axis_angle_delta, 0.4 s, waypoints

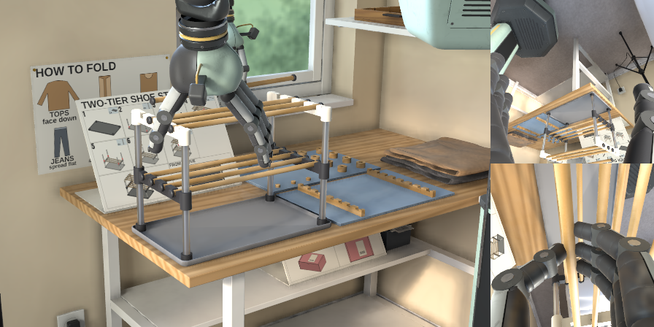R 455 -421 335, -9 11 -99, -59 79 14, 5, tips 0 -14 144, 23 9 146, 0 9 146, -23 9 146. L 461 362 404, -4 -26 -97, 99 -14 0, 126, tips 0 76 145, 23 -74 147, 0 -74 147, -23 -74 147. Base. Camera 419 1316 666, 0 -96 -29, -100 0 1

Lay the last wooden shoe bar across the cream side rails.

right position: 2.6 1.7 -1.4; rotation: 0.63 0.08 -0.77 2.3; gripper: 0.0; thumb: 0.0 2.9 -1.7; index: 0.0 -1.6 -0.8; middle: 0.0 -1.7 -0.8; ring: 0.0 -1.6 -0.7
left position: -0.1 -0.1 0.0
base: 0.0 0.0 0.0
